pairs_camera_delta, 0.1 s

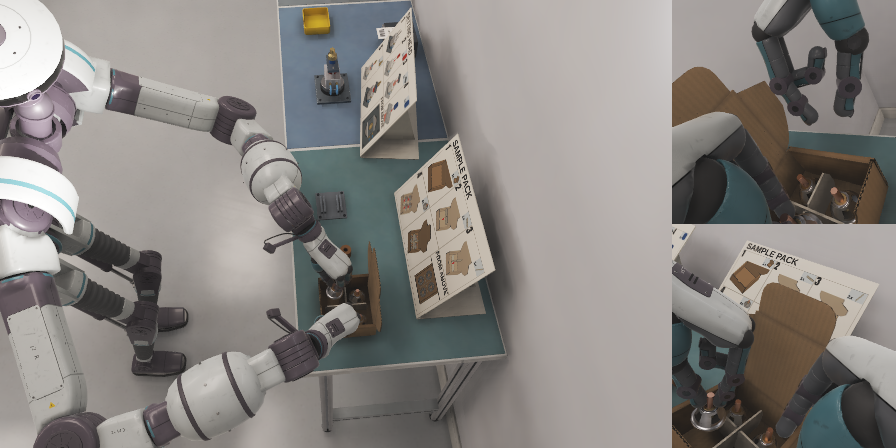R 1 240 1332, -3 21 98, 87 -47 12, 6, tips 21 39 153, 24 77 155, 9 54 92. L -2 157 1425, 10 58 81, -82 -42 39, 0, tips 22 -44 153, 24 -69 155, 9 -56 78. Base. Camera 1393, 0 -54 -84

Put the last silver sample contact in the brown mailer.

R: position x=+16 y=+11 z=-14 rotation rx=+6.5 ry=+0.0 rz=+6.5 grip=+1 thumb thumb_x=+0 thumb_y=+0 thumb_z=+1 index index_x=+0 index_y=+1 index_z=+0 middle middle_x=+0 middle_y=+0 middle_z=+0 | L: position x=+1 y=+13 z=+21 rotation rx=+0.0 ry=+0.1 rz=+0.0 grip=+1 thumb thumb_x=+2 thumb_y=-10 thumb_z=-3 index index_x=+1 index_y=+9 index_z=-3 middle middle_x=+0 middle_y=+0 middle_z=+0 | base forward=+0 left=+0 turn_left=+0.0
